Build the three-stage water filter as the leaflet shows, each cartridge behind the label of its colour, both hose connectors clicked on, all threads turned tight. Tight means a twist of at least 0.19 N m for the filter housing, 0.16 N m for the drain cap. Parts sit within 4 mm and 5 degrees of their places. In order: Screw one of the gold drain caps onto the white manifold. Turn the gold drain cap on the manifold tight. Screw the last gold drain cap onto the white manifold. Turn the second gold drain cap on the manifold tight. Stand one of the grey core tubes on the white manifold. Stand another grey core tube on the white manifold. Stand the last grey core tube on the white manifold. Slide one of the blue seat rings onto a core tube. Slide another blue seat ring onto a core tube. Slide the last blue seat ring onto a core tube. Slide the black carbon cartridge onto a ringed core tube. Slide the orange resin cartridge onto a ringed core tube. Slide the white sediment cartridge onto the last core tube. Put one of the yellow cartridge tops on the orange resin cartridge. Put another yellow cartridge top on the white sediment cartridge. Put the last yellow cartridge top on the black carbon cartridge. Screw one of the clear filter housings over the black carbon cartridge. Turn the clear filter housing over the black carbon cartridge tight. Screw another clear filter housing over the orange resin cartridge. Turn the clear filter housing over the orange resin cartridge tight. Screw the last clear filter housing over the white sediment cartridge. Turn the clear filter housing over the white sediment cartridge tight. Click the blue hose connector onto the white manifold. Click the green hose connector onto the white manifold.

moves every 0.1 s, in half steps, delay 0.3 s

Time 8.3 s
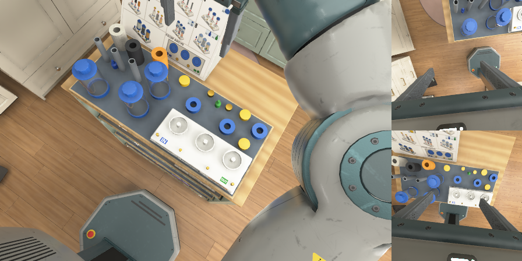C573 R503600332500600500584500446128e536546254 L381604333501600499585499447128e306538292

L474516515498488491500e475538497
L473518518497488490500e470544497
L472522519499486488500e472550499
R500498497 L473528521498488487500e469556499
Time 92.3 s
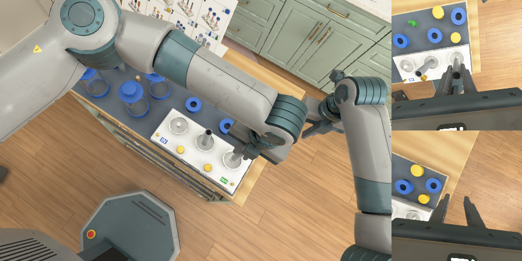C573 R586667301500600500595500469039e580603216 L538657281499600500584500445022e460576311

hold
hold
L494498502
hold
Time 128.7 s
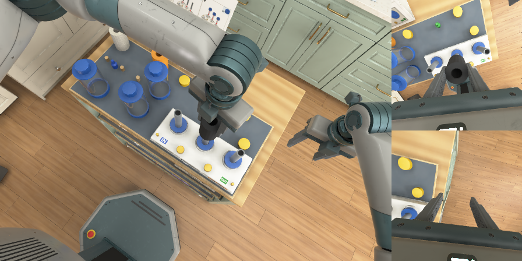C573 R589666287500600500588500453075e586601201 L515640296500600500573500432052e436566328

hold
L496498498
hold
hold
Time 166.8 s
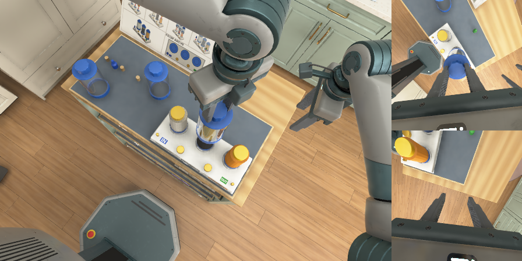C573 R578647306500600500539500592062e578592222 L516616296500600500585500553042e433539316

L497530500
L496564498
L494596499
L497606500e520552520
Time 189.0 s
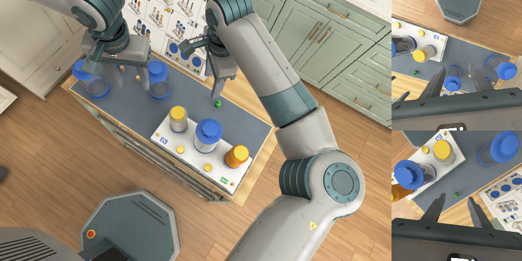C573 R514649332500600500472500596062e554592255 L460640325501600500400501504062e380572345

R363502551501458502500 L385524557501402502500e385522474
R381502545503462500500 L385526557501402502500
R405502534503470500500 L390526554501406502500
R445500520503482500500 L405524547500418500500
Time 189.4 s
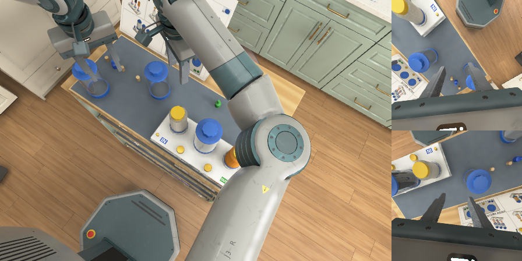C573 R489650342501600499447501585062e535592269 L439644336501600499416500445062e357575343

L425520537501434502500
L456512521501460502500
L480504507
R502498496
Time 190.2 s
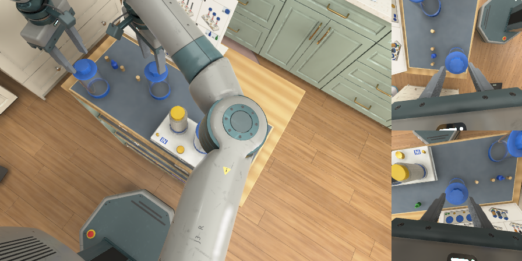C573 R473651349500600500434500575062e518592276 L416651348500600500469500405062e332582335

R504498495 L502496496
hold
hold
hold
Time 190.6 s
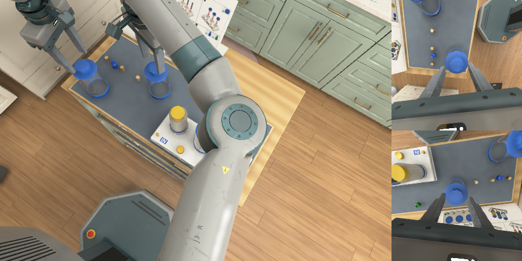C573 R473651349500600500434500575062e518592276 L416651348500600500469500405062e332582335

hold
R501512494
R502526496
R502538496
R502538496
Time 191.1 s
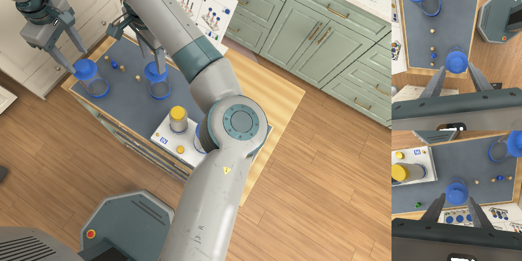C573 R473651348500600500434500575062e518592276 L416650348500600500469500405062e332582335

R502530496
R502520496
R500510497
hold
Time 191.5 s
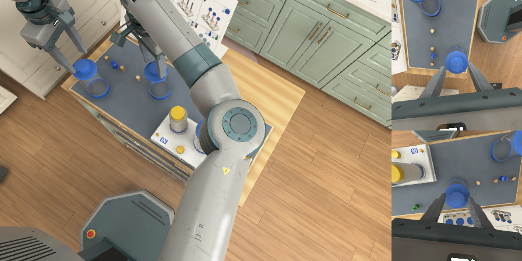C573 R474657348500600500434500575062e518595276 L416650348500600500469500405062e332582335

hold
hold
R501498494500500500460
R501498494500500500460
R502498496500500500460
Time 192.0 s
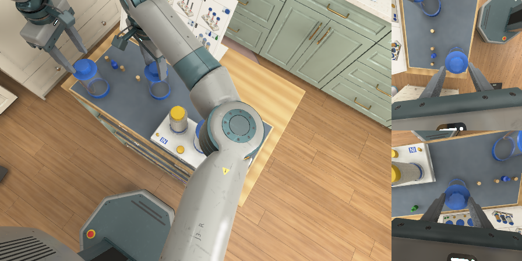C573 R474659348500600500434500575062e519597276 L416650348500600500469500405062e332582335

R500498497500500500490
R502490496500500500490
R502456493500498500490
R506414491e502448499 Le504502502
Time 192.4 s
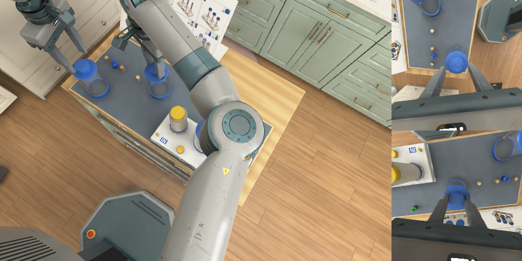C573 R474659348500600500434500575043e519597276 L416650348500600500469500405062e332582335

R515374481501494502500e512426496
R527356467501488502500e526418488
R544354452501482502500e543420477
R557362436500476500500e558408461
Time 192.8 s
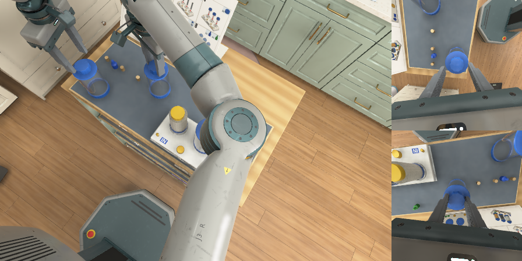C573 R474653348500600500433501574043e519594276 L416651348500600500469500405062e332582335

R572374423500470500500e573402447
R582386413499466498500e582398430
R589402402497462500500e588408418
R597416396498458501500e592424410
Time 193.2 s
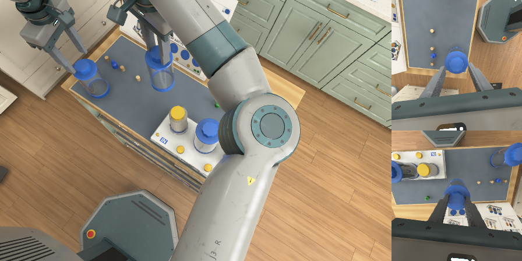C573 R480629341500600501426500568043e527579271 L416651348500600500469500405062e332582335

R602430390498456501500e594434399
R607444386498456501500e594450393
R608458385497454500500e592470390
R609470382497454500500e589476382
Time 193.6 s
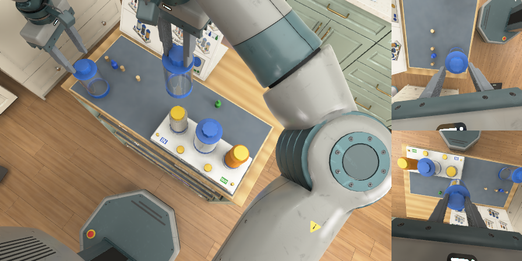C573 R495611326500600501413500550043e543562257 L416650348501600500469500405062e332582335

R610486381497452500500e585492380
R610502381498452501500e585512377
R607528386498454501500e582540383
R598550398500460500500e573556394
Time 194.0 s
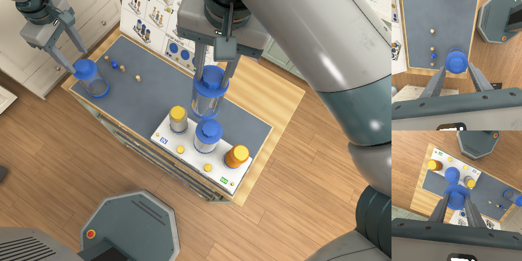C573 R514603306500600501403500524043e560555237 L416650348500600500469500405062e332582335

R572566423499470498500e555562423
R544568452497482500500e536552452
R517548477497490500500e517532479
hold
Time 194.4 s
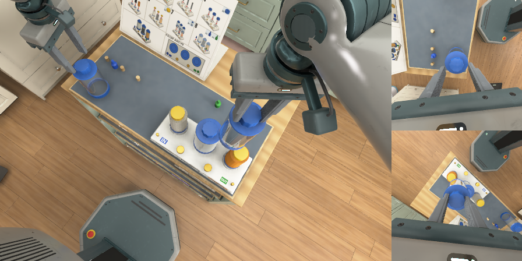C573 R532607287500600501400500496043e575559215 L416650348501600500469500405062e332582335

R500504497
hold
hold
hold
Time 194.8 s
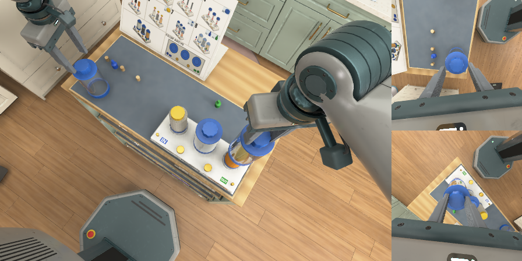C573 R538616281500600500401500488043e580566209 L416650348500600500469500405062e332582335

hold
hold
R499498498
hold
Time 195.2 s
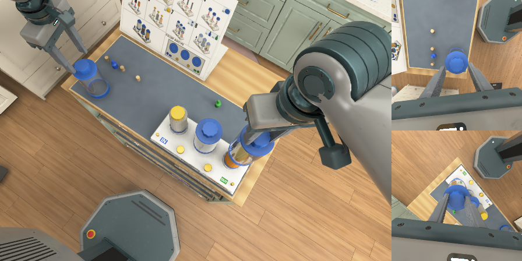C573 R538616281500600500401500488043e580566209 L416650348500600500469500405062e332582335

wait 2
R500530497
R499564498
R499596498
R499606498e511554504
R499608498e511556502
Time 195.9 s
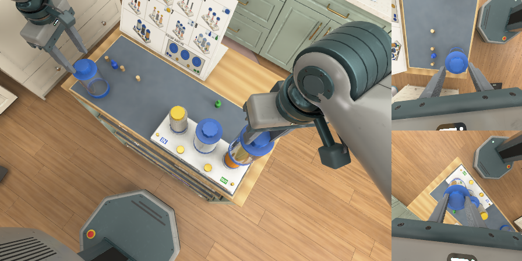C573 R538617281500600500401500488043e580566209 L416650348500600500469500405062e332582335

R498604497e510552500
R498586497
R500564497
R499534498
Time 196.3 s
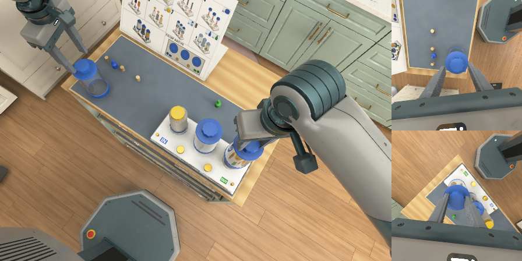C573 R538635282500600500401500488043e582575209 L416650348500600500469500405062e332582335

hold
hold
hold
R500502500501546502500
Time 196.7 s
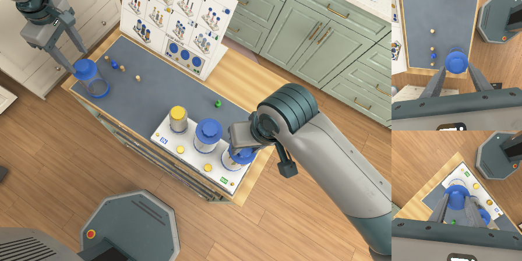C573 R538648281500600499401500488043e583582209 L416650348500600500469500405062e332582335

R500502500501592502500
R500502500501628502500e498494501
R500502500503636500500
R498502501503638500500
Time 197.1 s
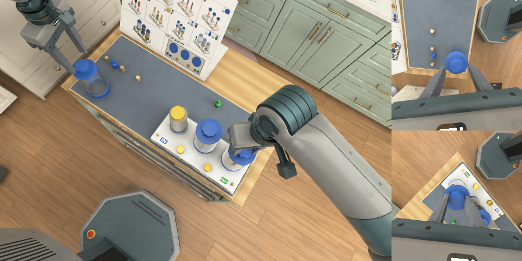C573 R538648281500600500400500493043e583582209 L416650348500600500469500405062e332582335

R498502501502638499500e500494500
R498502501502638499500
R498502501502638499500e498488501
R500502500502638499500
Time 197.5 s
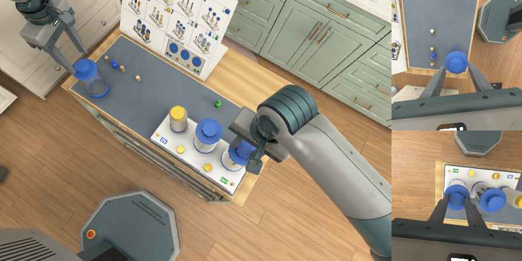C573 R538649281500600500425500566043e583581209 L416650348500600500469500405062e332582335

R500502500502638499500
R500502500500638500500e498490501
R500502500502638499500
R498502501502638499500
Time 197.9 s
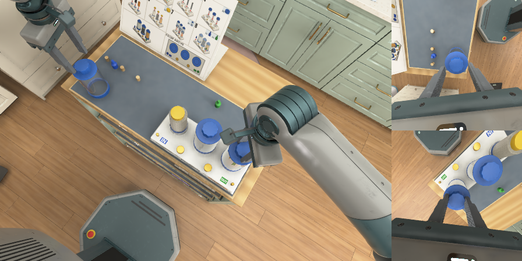C573 R538649281500600500498500600043e583579209 L416650348500600500469500405062e332582335

R498502501502636499500e496490505
R498502501502636499500
R498502501502638499500
R500502500502638499500e497490502
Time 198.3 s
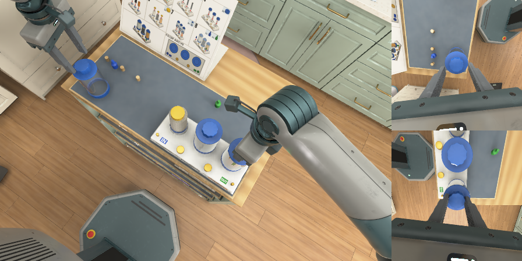C573 R538649281500600500573500569043e582578209 L416650348500600500469500405062e332582335

R500502500502638499500
R500502500502638499500
R500502500500638500500e495486506
R500502500500638500500
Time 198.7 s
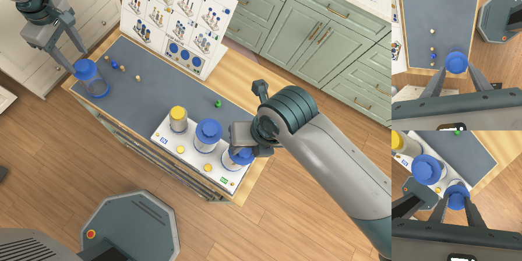C573 R538649281500600500600500493043e582576209 L416650348500600500469500405062e332582335

R498502501500638500500
R498502501500638500500
R498502501500638500500e495486506
R500502500500638500500
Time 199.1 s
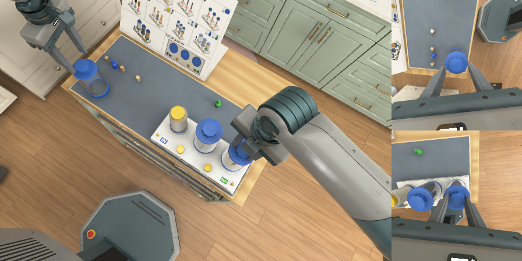C573 R538649281500600500562500422043e582573208 L416650348500600500469500405062e332582335

R500502500500630500500
R500502500500590500500
R500502500500546500500
hold
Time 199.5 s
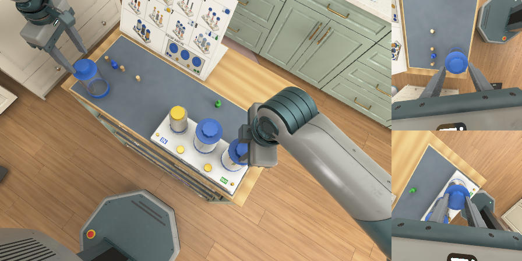C573 R538649281500600500484500401043e581571208 L416650348500600500469500405062e332582335

hold
hold
R498502501500502500515
hold
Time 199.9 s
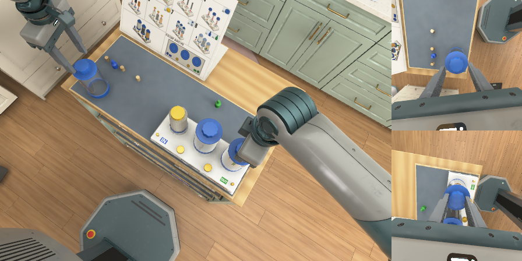C573 R538649281500600500447500415043e581570208 L416650348500600500469500405062e332582335

R499502498
hold
R499496496500492500500
R499496496500456500500e498500504
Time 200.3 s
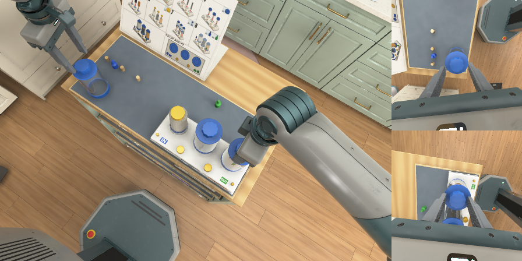C573 R538650282500600500446500416058e581570209 L416650348500600500469500405062e332582335

R500498497500416500500
R499498498500386500500
R499498498500376500500e500514507
R500498497500372500500
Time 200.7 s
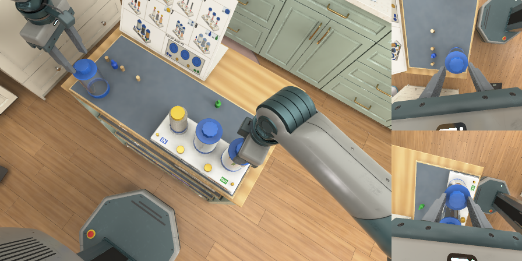C573 R538649281500600500458500409058e581570209 L416650348500600500469500405062e332582335

R500498497500372500500
R500498497500372500500e502514503
R500498497500372500500
R500498497500372500500
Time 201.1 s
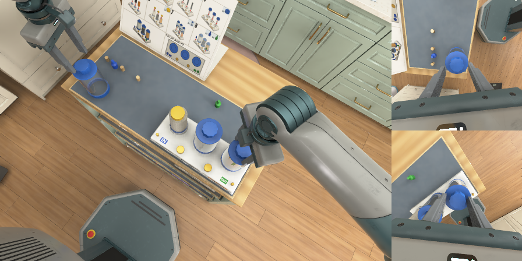C573 R538649282500600500532500405058e581572209 L416650348500600500469500405062e332582335

R499500496500374500500e501514504
R500500497500374500500
R500498497502372499500
R500498497502372499500e501510502
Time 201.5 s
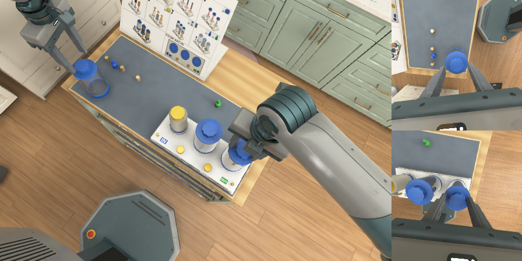C573 R538649282500600500589500455058e582575209 L416650348500600500469500405062e332582335

R499498496500372500500
R500498497500374500500
R499498498500372500500e499508506
R499498498502372499500
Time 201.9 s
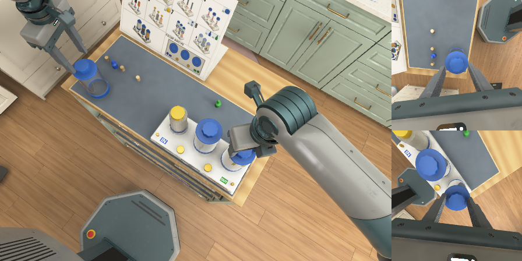C573 R538649282500600500595500530058e582577209 L416650348500600500469500405062e332582335

R499498498502372499500
R500498497500374500500
R500498497500374500500e499510506
R500498497500372500500
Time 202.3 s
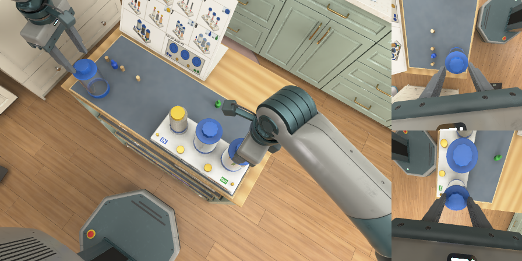C573 R538649282500600500547500588058e582578209 L416650348500600500469500405062e332582335

R499498498500372500500
R499498496500372500500
R500498497500374500500e501510502
R500498497500372500500
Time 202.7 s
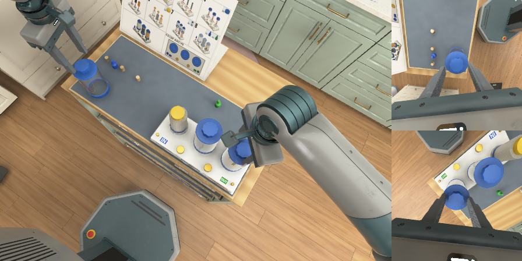C573 R538649282500600500471500596058e583580209 L416650348500600500469500405062e332582335

R500498497500372500500
R499498498500372500500e501508502
R500498497501380502500
R500498497500416500500
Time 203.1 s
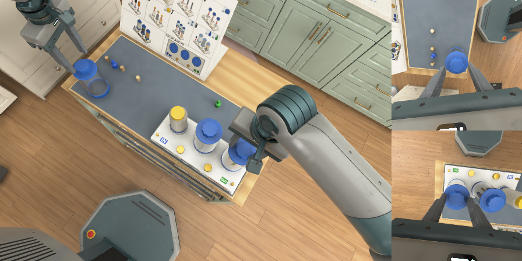C573 R538649282500600500412500548058e583582209 L416650348500600500469500405062e332582335

R500498497500458500500
hold
hold
hold
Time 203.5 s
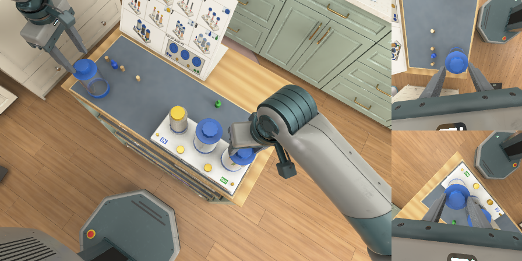C573 R538649282500600500401500486058e583583209 L416650348500600500469500405062e332582335

R499498496500500500460
R499498496500500500460
R499498496500500500460
R499498496500500500490
